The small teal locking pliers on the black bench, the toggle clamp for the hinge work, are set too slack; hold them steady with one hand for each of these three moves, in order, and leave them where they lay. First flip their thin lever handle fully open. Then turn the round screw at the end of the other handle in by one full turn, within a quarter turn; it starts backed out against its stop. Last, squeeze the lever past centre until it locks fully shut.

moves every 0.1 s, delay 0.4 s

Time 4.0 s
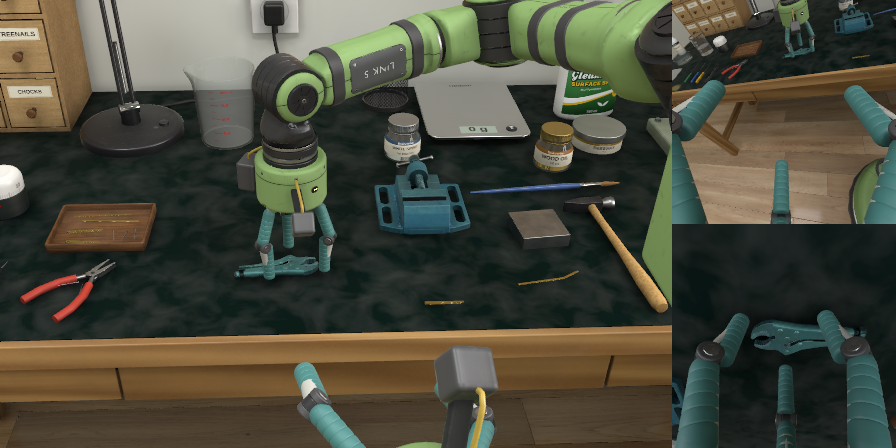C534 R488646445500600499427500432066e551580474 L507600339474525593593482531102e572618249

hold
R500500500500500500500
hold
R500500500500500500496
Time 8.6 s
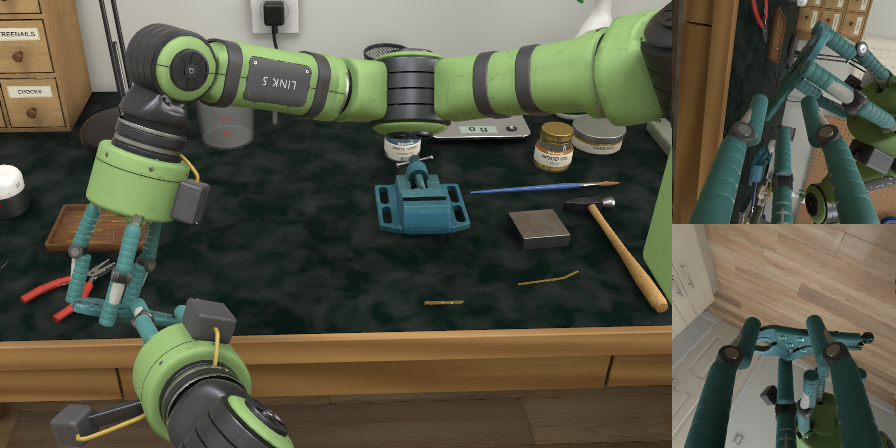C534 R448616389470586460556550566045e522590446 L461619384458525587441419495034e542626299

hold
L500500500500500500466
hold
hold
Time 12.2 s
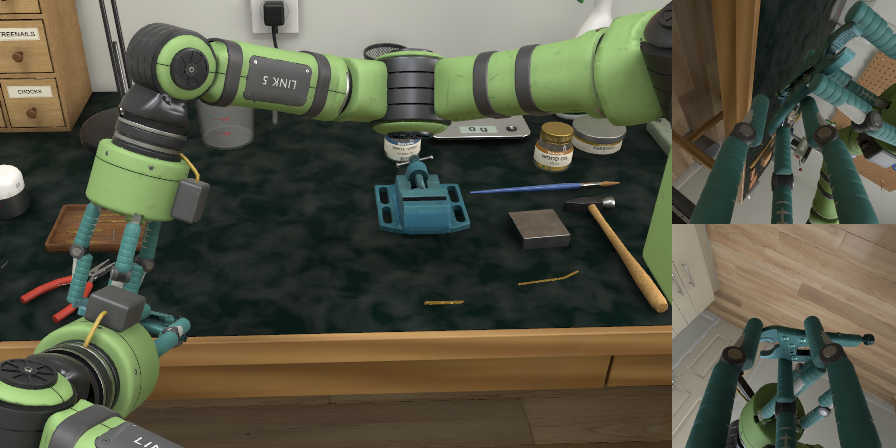C534 R448616389470586459556551566042e522590446 L461619381514545588435437542032e519599304

R500500500491527487500 L498490483507479499500
R500500500488533485500 L491489484508477498500
R500500500487536483500 L488489484509476497500
R500499500487537483500 L488489484509476497500
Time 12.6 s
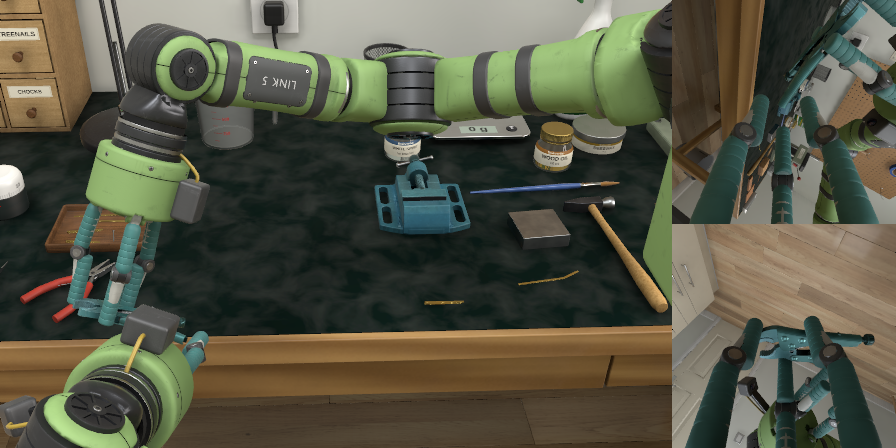C534 R448616389470586460558550564042e522590446 L467618374502542591433433532032e528613293

R500499500487537483500 L487488484510476497500
R500500500487537483500 L488488484511477497500
R500500500487537483500 L489490486513478489500
R500500500487537482500 L493494490518479473500
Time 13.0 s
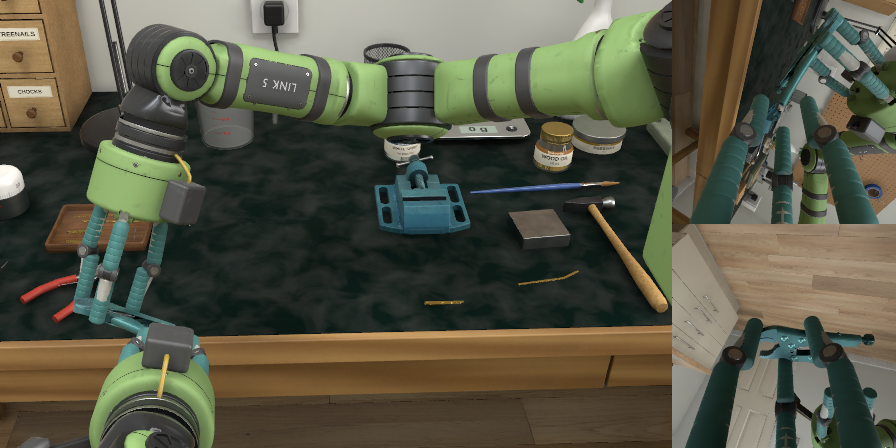C534 R448616389470586459584544531042e522591445 L464615369479535591426433508032e536620287

R500499500487537482500 L496497495524481457500e512512520
R500499500487537482500 L499499499529482447500e509510524
R500500500489531485500 L498501504526485452500
R500500500493521490500 L495503511517491468500
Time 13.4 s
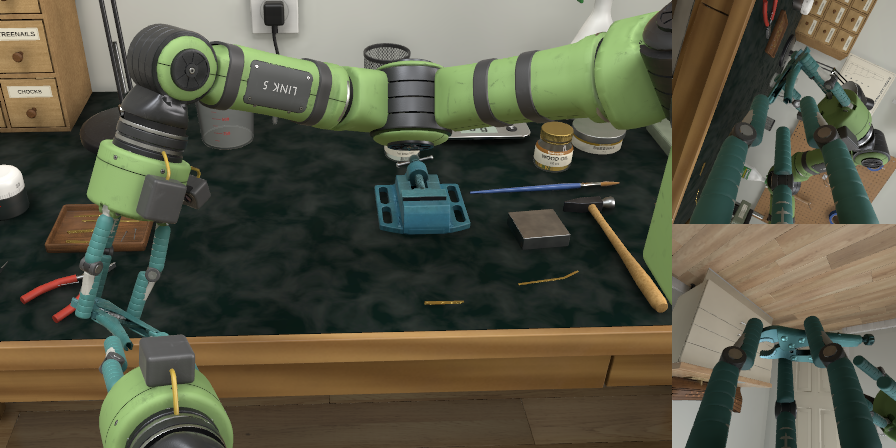C534 R448616389470586460595528488042e522593444 L461611364458526587422440480032e543625287

L493504514509496484500
L494503511
L497502506501499498500
hold
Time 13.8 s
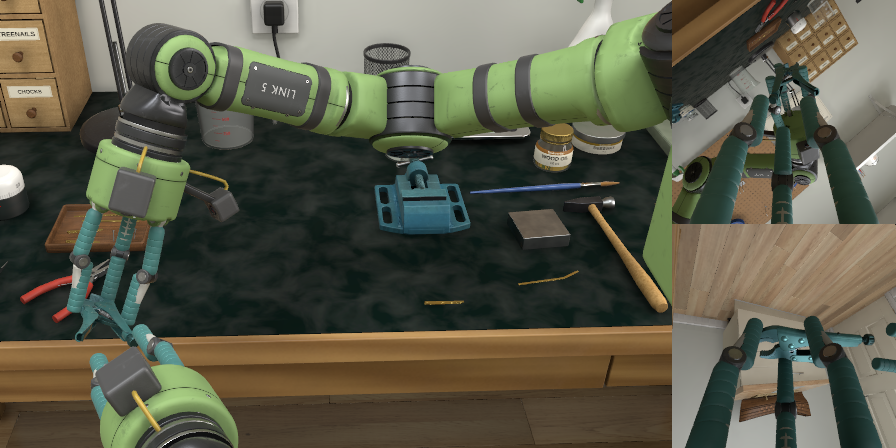C534 R448616389470586459586506450042e522594442 L460611364454524586411495454032e545628294

hold
hold
L496502507
L493504512500500500468
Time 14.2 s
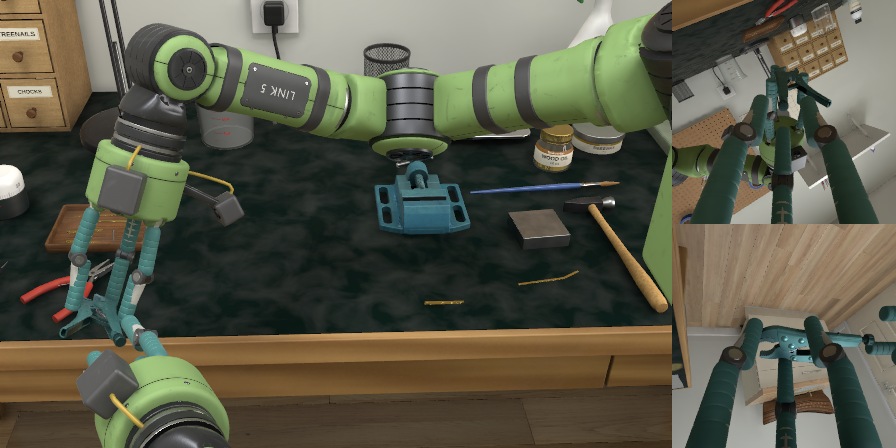C534 R448616389470587460583503445042e522594442 L458612367455524586412505452032e544627297

L494503512
L496502507
hold
L499500501499501503500
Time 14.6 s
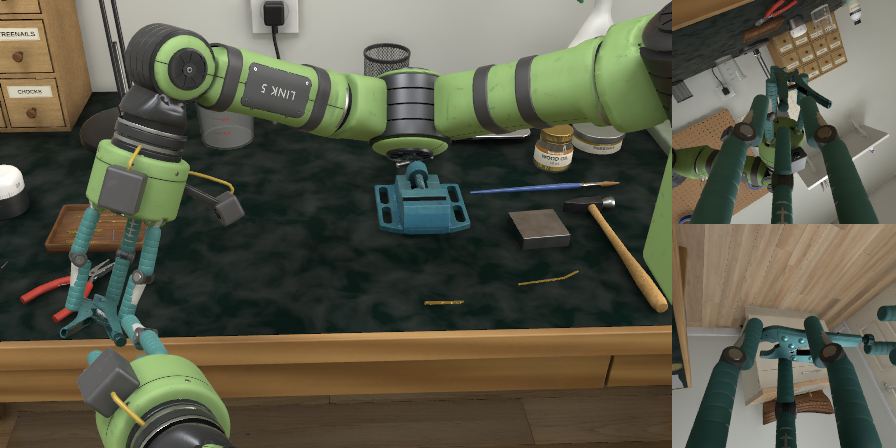C534 R448616389470587460583503445042e522594442 L458612368455524586412506452032e544627297

L500500501490506520500
L500500501479511539500
R501499498499499500500 L500500501471515554500
L500500501467517561500
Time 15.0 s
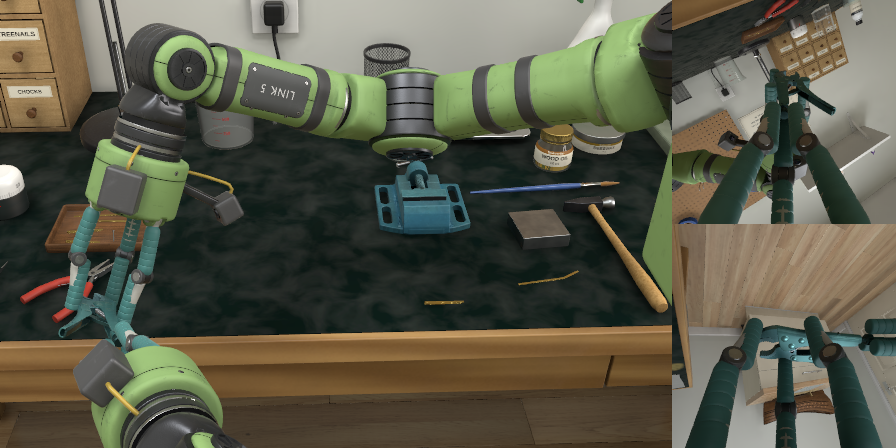C534 R448616390470587460583504445042e522594442 L456613370455524586412506452009e543626299

L500500501466518564500
R501500498499499500490 L500501501465518564500
L500501501465519564500
L500501501465519564500
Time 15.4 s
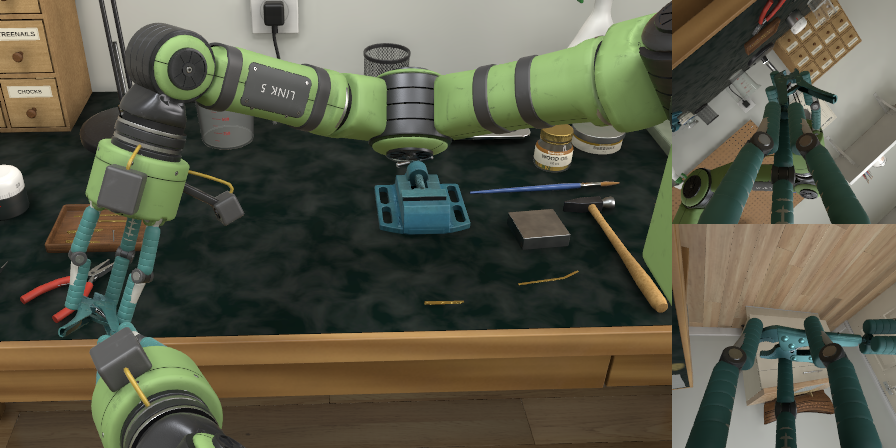C534 R448616390470587460583503444042e522594442 L456613371455524586415460466009e541625293

L499500501465519565500
L500500500466519565500
L500500500466518565500
L500500501466518565500
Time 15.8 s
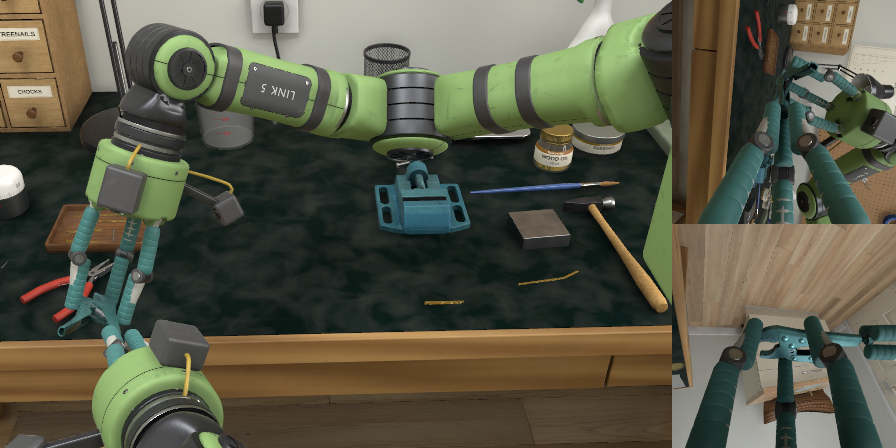C534 R448617390470586460583503445042e522594442 L456613371454524586453411500009e539622288

L500500501465518565500
L500500501465518564500
L500500501465518564500
L499500501465518564500
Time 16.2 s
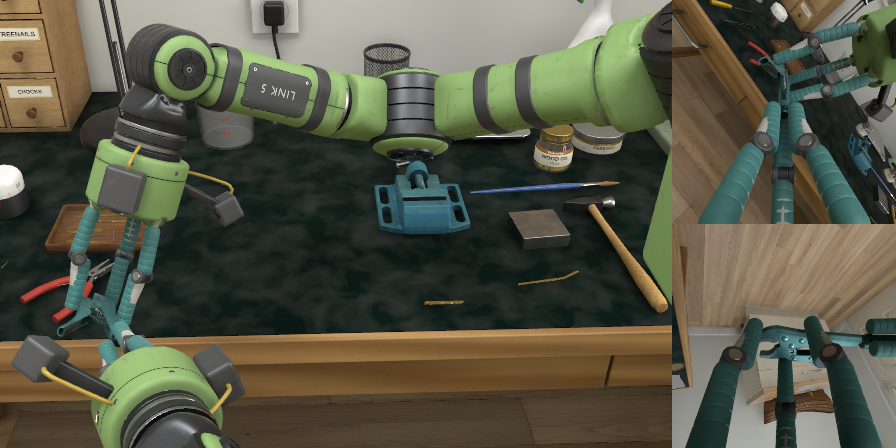C534 R447617390470586460583503444041e522594442 L456613370455524586525411538009e537618282

L499500501465519565500
L499500501465519565500
L500500501465518565500
R502499498500499500500 L500500500465518565500
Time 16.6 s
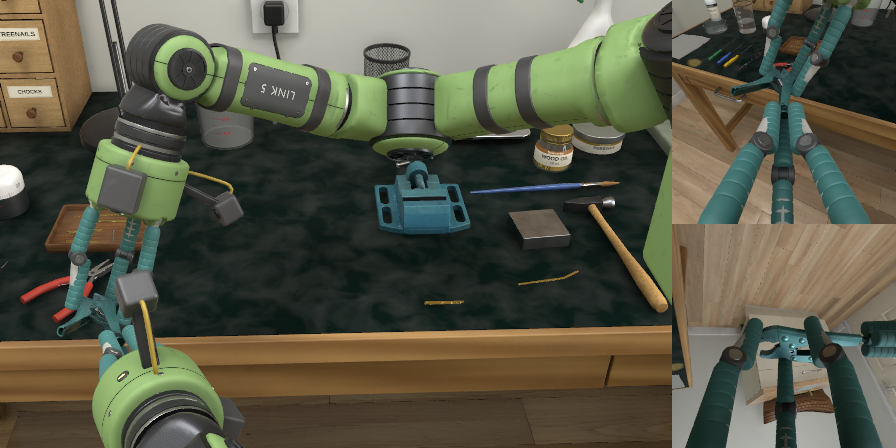C534 R447616390470586460583503445041e522594442 L456613371454524586580469551009e534614277

L500500501465518565500
L500500501465518564500
L499501501465518564500
L499501501465518564500
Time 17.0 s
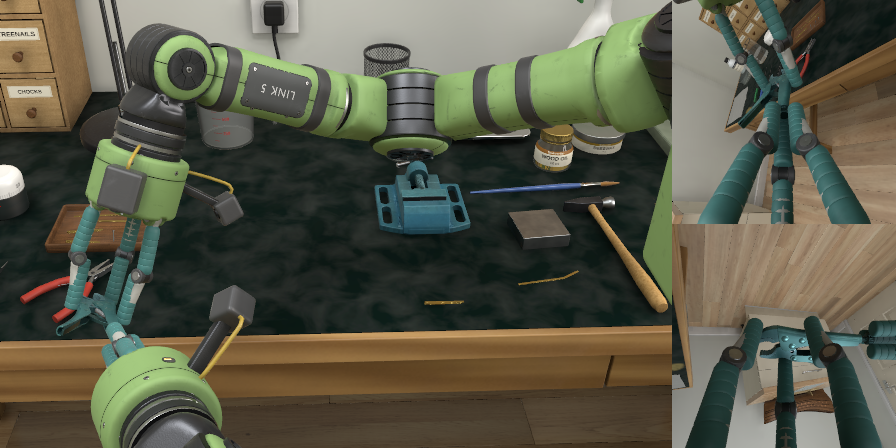C534 R447617390470586460583503445041e522594443 L456613371455524586578557526009e532609272

L499500500465518565500
R501499497 L499500500466518563500
L499500500473514551500
L499500501480510537500
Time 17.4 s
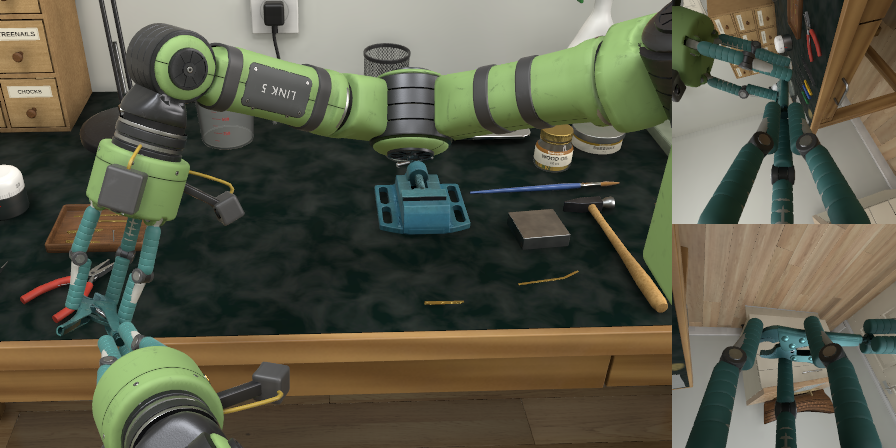C534 R448616390470586460583503444041e522594443 L457613371455524586530595489009e530606271

L499501501486507525500
L500500501488506520500
L500500501489505519500
L500500502490505519500
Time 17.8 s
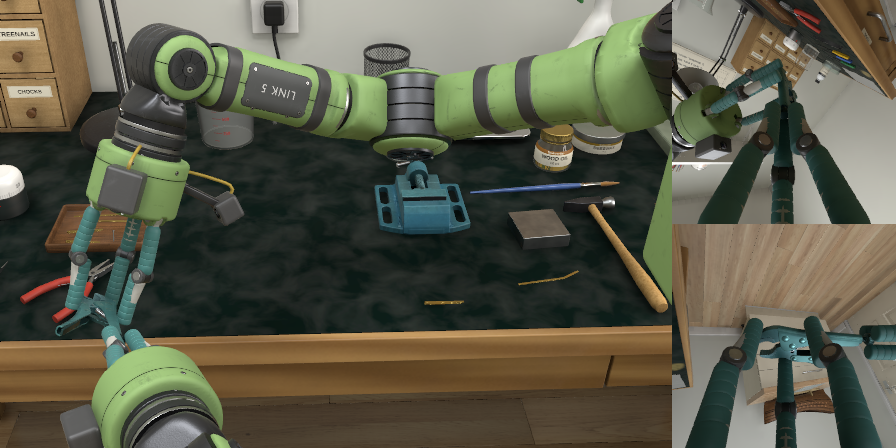C534 R448616390470586460583503444041e522594443 L456613370455524586461581457009e528602269

L500500502491505518500e489475494
L499501501493504513500e488470493
L499500500
hold
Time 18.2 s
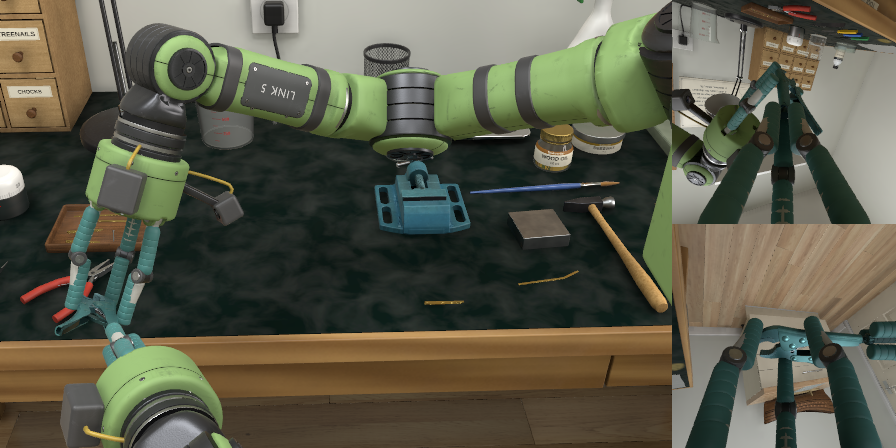C534 R448616390470586460583503445041e522594442 L456613370455524586436559450009e527600268

hold
hold
hold
L499501501500500500523
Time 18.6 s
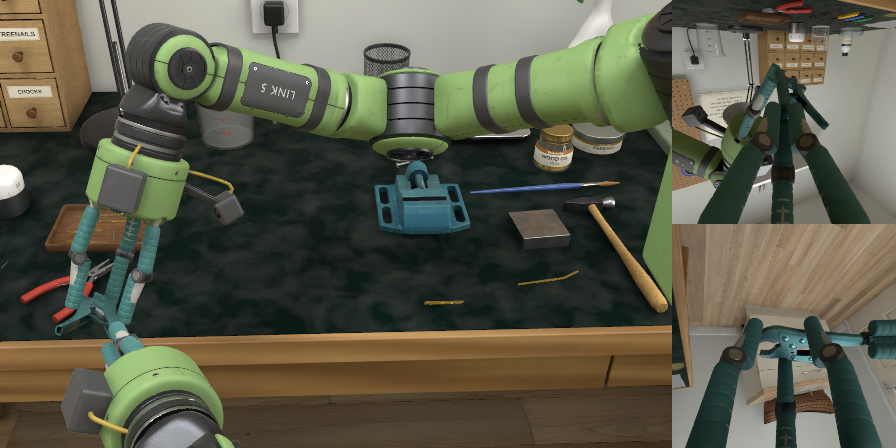C534 R447616390470586460583503444041e522594442 L456613371455524586427546449009e525593266

hold
hold
hold
hold
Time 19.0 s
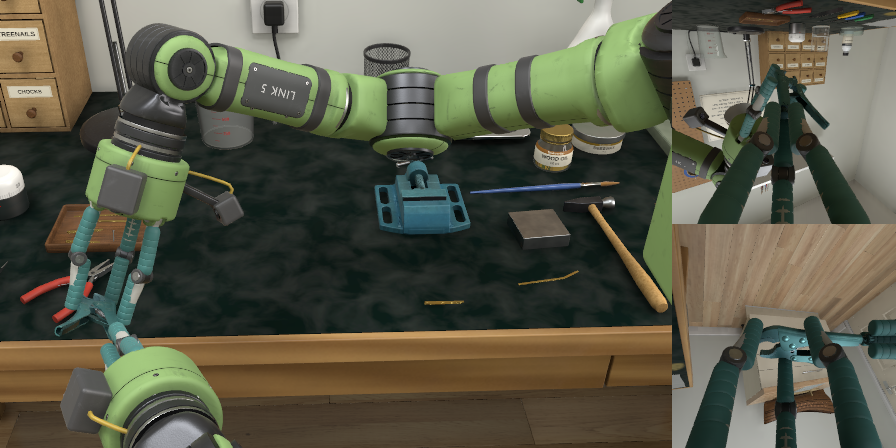C534 R447616390470586460583503444041e522594442 L456613370455524586427545449009e525592266

hold
L500500500504498491500
L500499500514492473500
L500499500524487454500
L501499500531484443500
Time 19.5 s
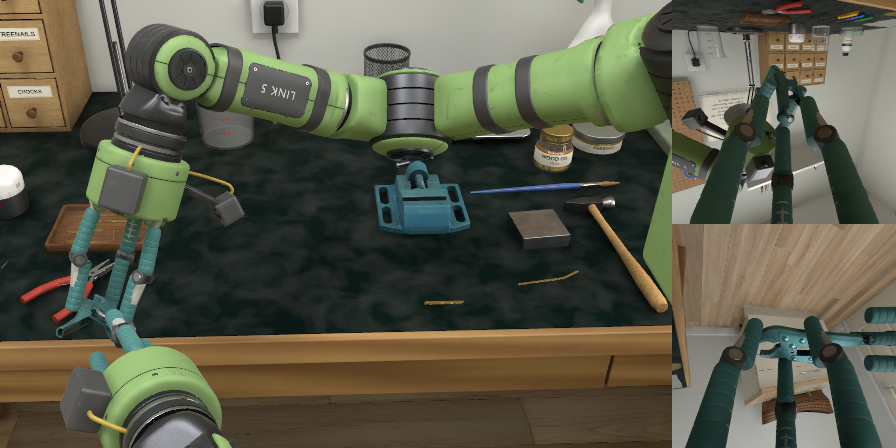C534 R448616389470586459584503445041e522594442 L456613371455524586427545449032e524593266

L501500500533483438500
L500500500534482437500
L500501500534482436500
L500500500534482436500
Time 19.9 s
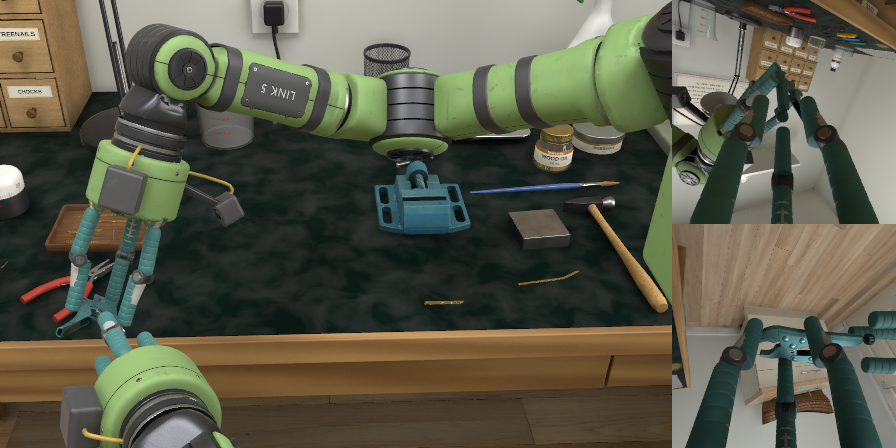C534 R448616389470586459584503445041e522594442 L456613371455524586458579455032e525593266

L499495500530483446540e503508502
L496483502523485467540e505514504
L492474504514487487540e507523511
L487479511508490498529e502521520
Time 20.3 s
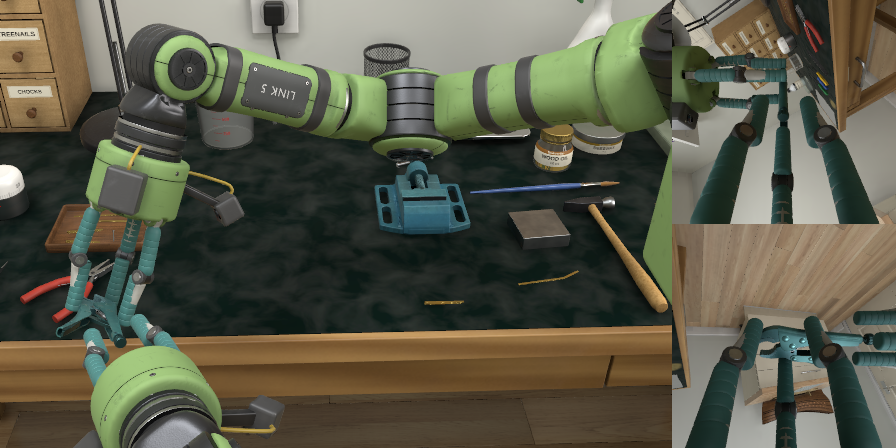C534 R448616389470586459584503445041e522594442 L456613371455524586529595489032e525595267

L484491517e496513525
L487501516e495506520
L493505510500499500495
L499505503
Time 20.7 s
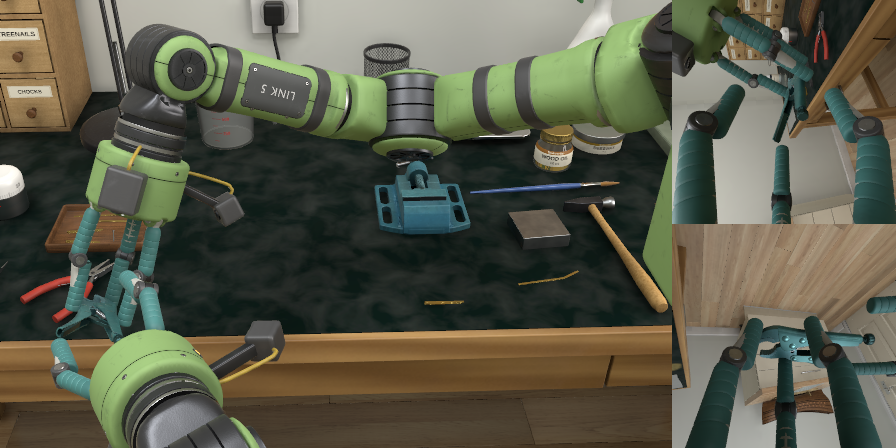C534 R448616389470586459584503445041e522594442 L454607372448520583554583513082e527601270

L503504500500500500491
L504504499
L505504501500500500494
L505505501
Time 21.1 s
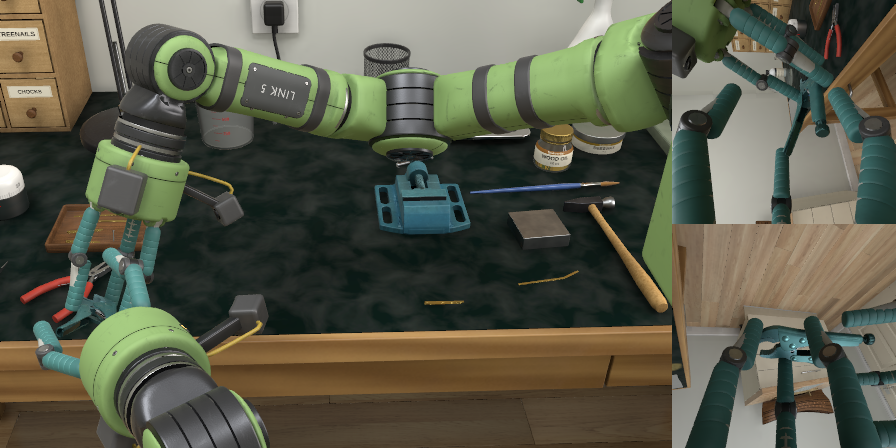C534 R448616389470586459584503445041e522594442 L451608376446519582553583516077e526602275

L505504501500501500490
L505505501500501500493
L504504501500501500495
L504505501500500499497
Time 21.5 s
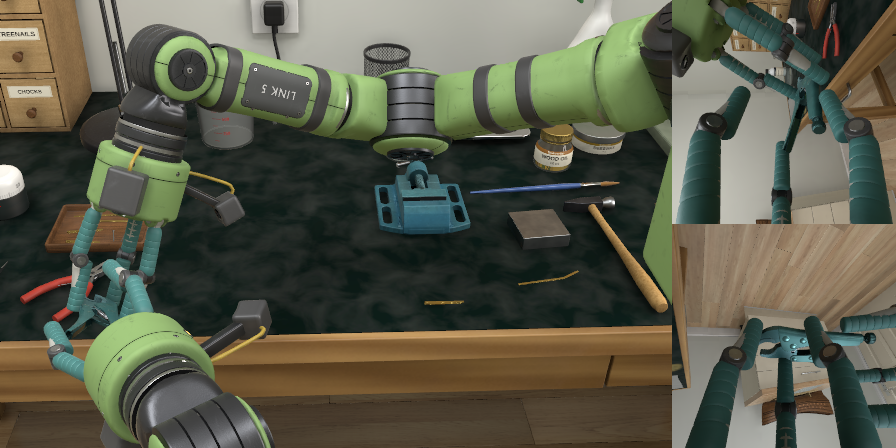C534 R448617390470587460584503445042e522594442 L452609375446519582553584516066e526603274

L503505501500500499490
L503504501
L503504500500500500489
L503504500
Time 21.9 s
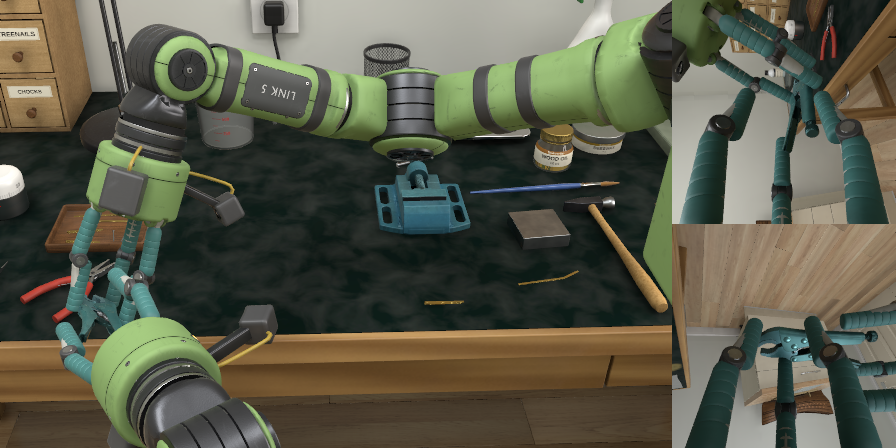C534 R448617389470587460584503445042e522594442 L453610376446519582553584516053e527604274

L502504500500500500495
hold
L501502500
L500501500500500500463
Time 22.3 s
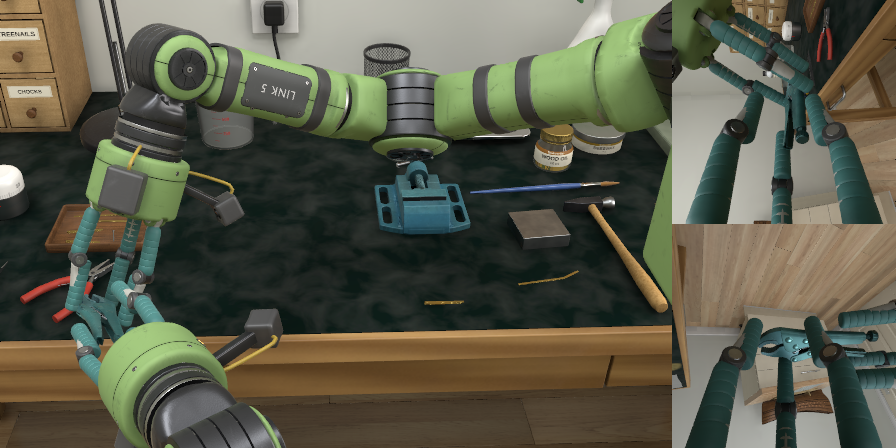C534 R448616389470586459584503445042e522594442 L454611376446519582553583516042e528605274

L500501500
hold
hold
hold
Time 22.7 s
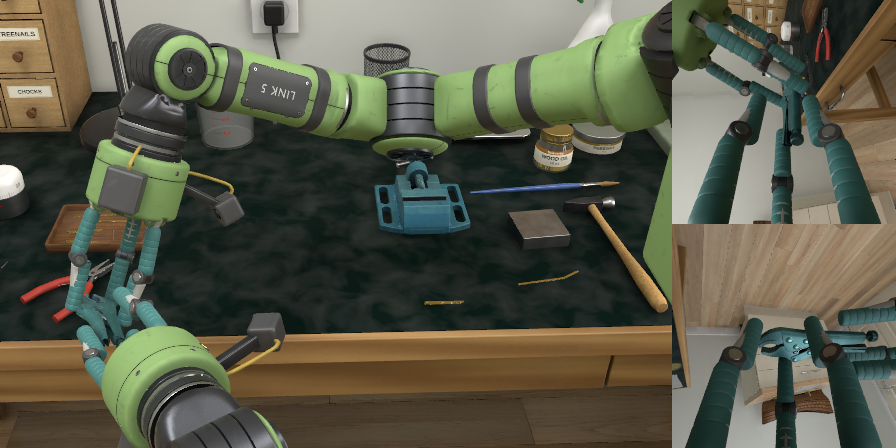C534 R448616389470586459584503445042e522594442 L454612376446519582553583516034e529606274

hold
R500500500500501500513
hold
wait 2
R500500499501499501500
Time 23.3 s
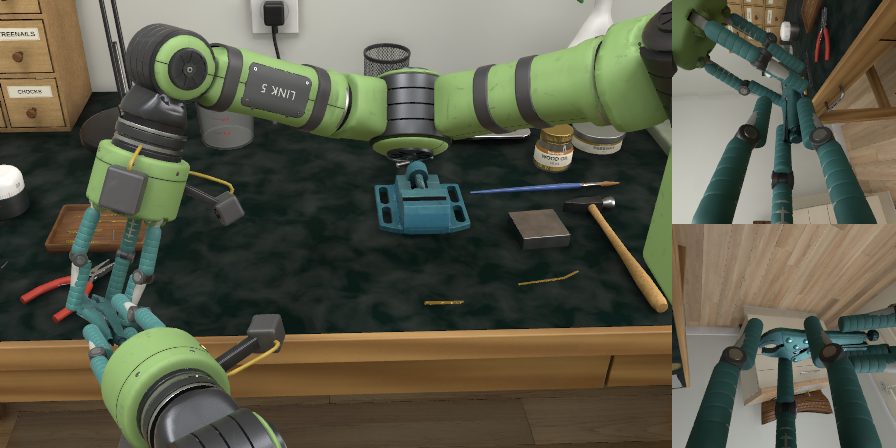C534 R448616389470586459584503446041e522594442 L454612376446519582553583516026e528606274

R498500497504493503500
R497500495507488505500
R497500496507489505500
hold
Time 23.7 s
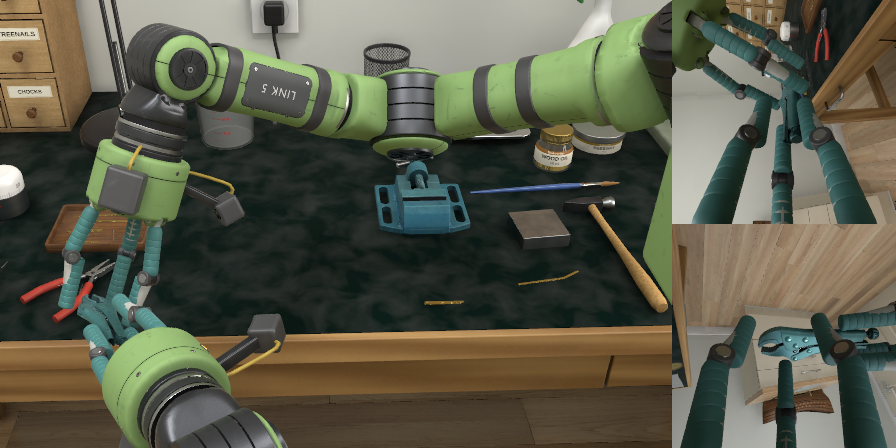C534 R448616389470586460583504445055e522594442 L454613376446519582553583516026e529606274

hold
hold
hold
R500499500500500500486
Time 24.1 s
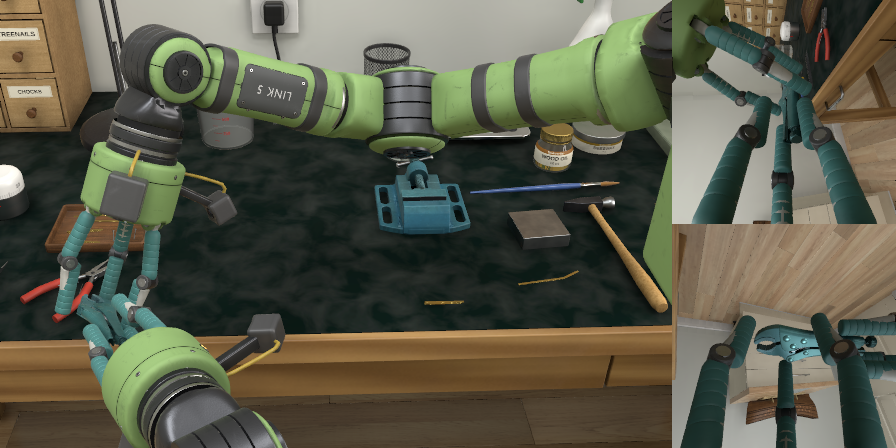C534 R447616388470588462589511455055e521593441 L454613376446519582553583516026e529606274

hold
hold
L501500500
hold
R500500499500500500495
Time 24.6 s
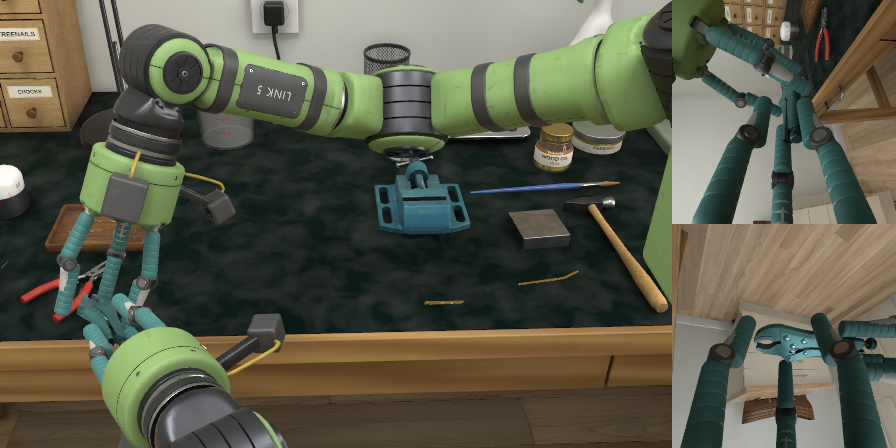C534 R447616388470588463589512455050e521593441 L454613376446519582553583516026e529606274

hold
hold
L501500500500500500520
hold
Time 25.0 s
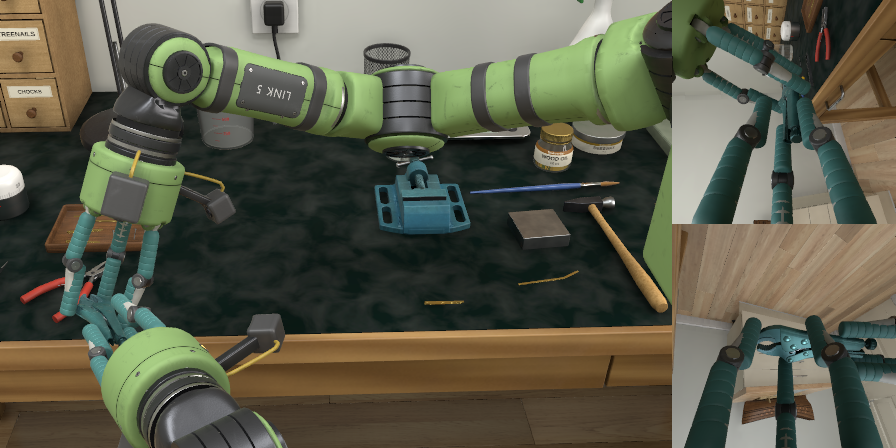C534 R447616388470588463589512456044e521593441 L454612376446519582553583516026e529606274

hold
L500500500
L503499496
L513495479
R500500501501496502500 L525492461500500500540
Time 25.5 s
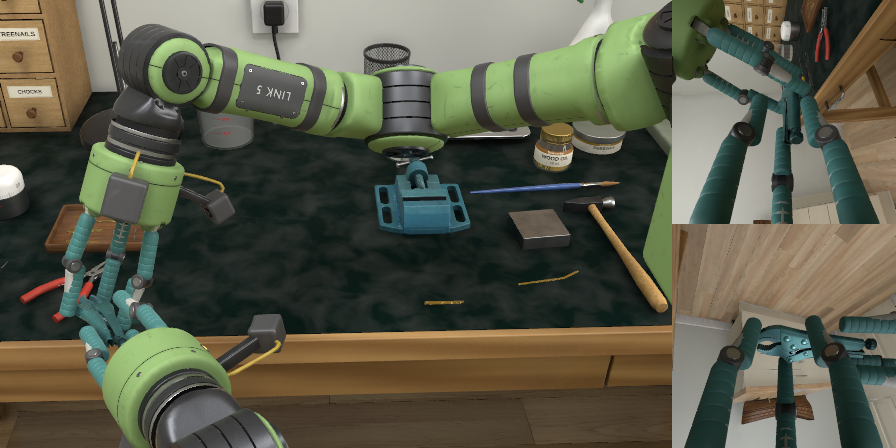C534 R447616388470588463589512456044e521593441 L454612376446519582553583516047e529606274

R500499500507480509500 L534491449500500500540
R501499499513462517500 L539491447500501500540
R500499500518448522500 L541493449500501500532
R500500501520442525500 L538494454
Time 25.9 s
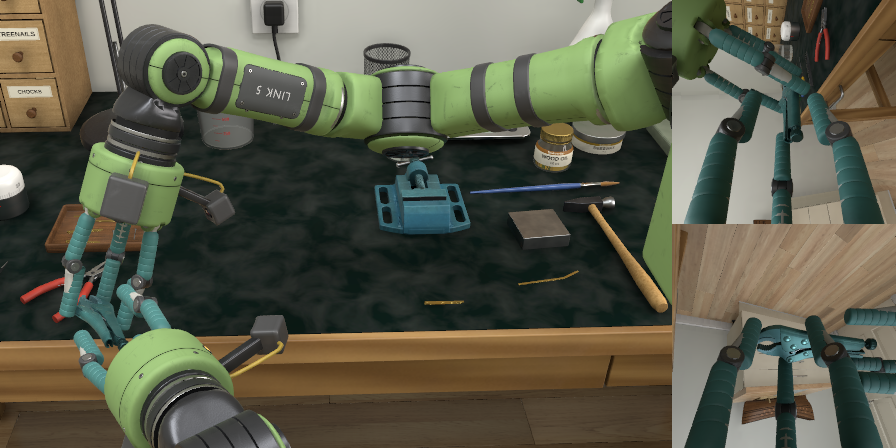C534 R447616388470588463589512456044e521593441 L456612373446519582553583516047e532607269

R500499501521440526500 L527496468
R500500500521439526500
R500499500521439526500
R499500501521439526500 L501500499
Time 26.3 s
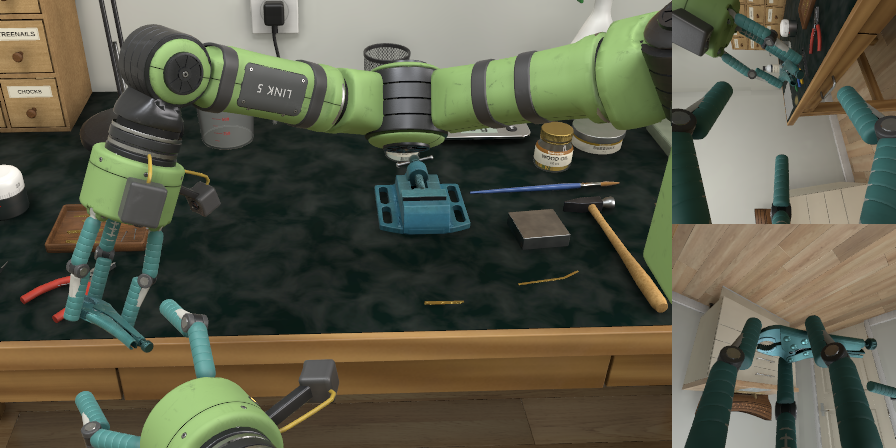C534 R447616388470588463595532497044e521591443 L469609356446519582553583515102e544604252

R500500501521440526500
R501500500521440526500
R501499499521439526500
R500499500521439526500
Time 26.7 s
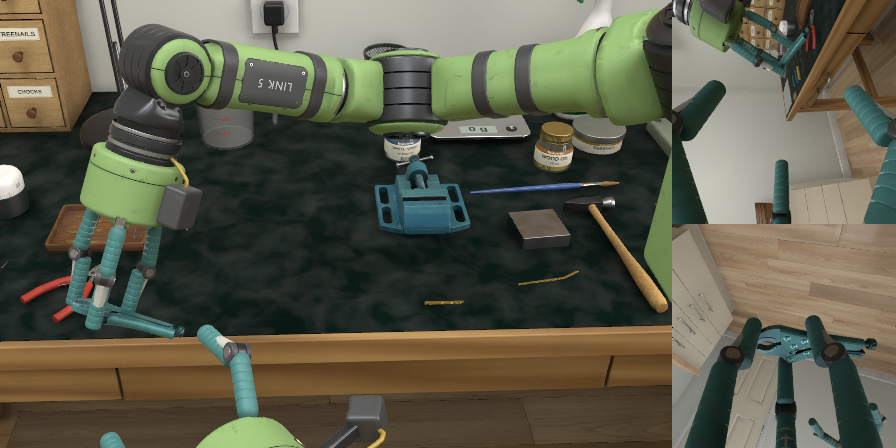C534 R447616388469588463568547556044e521589444 L474608349446519582553583515101e547602247

R500500500521439526500
R500500501521439526500
R500500500521439526500
R500500500521439526500
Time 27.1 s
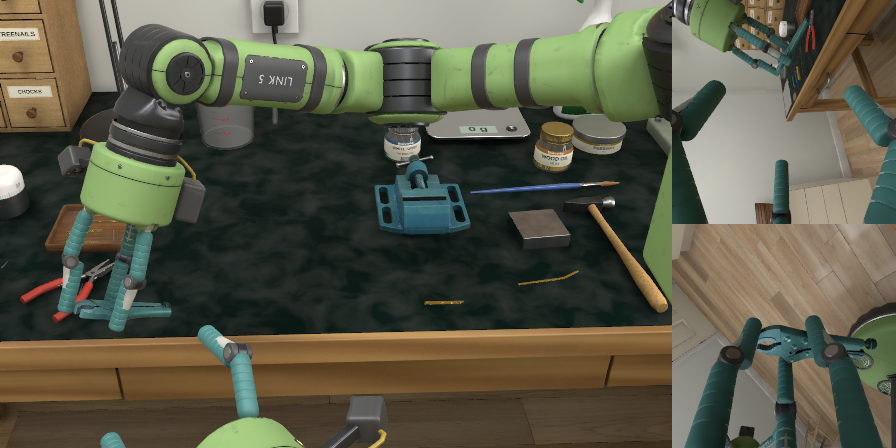C534 R447616388469588463492537593044e521586446 L474608349447519582553583515101e547602247

R500499500521440526500
R503500504521442524500
R515502520519453517500
R528505538518464508500
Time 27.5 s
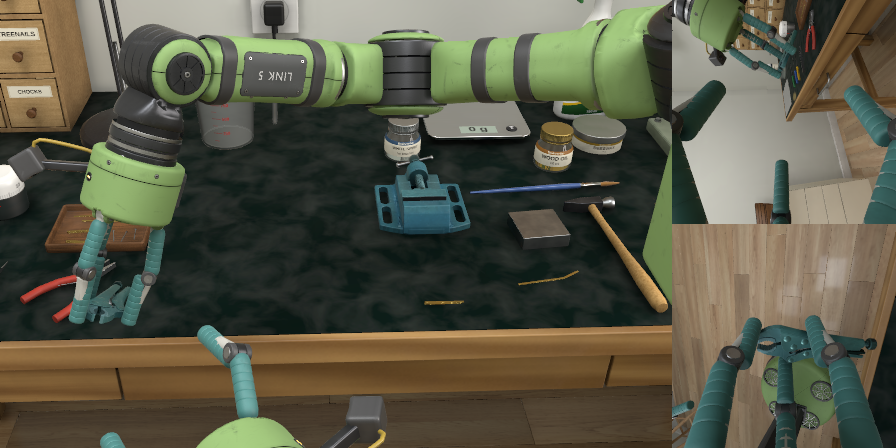C534 R447616388469588463428504569044e521584447 L474608349447519582553583515101e547602247

R538507552516473502500
R543508557515477500500
R544509558515478498500
R544508558515479498500
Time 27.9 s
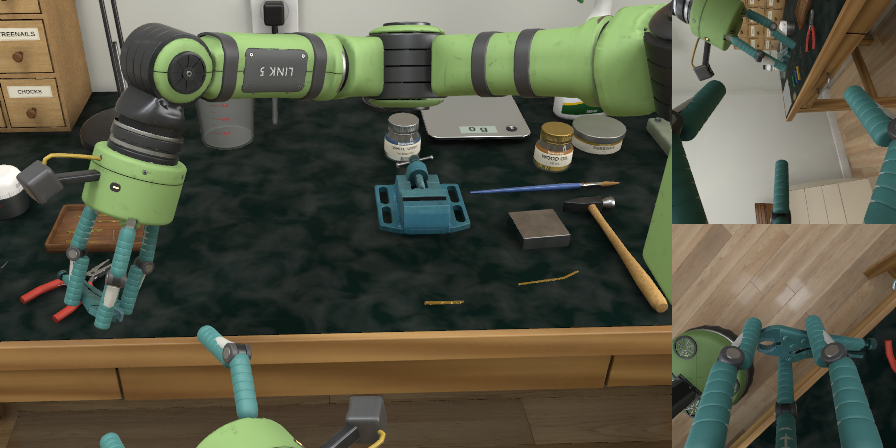C534 R448617390470588464405476519044e521582449 L474608349447519582553583515101e547602247

R544508558515478497500
R544509558514478496500
R544511558514478495500
R543514557513478495500
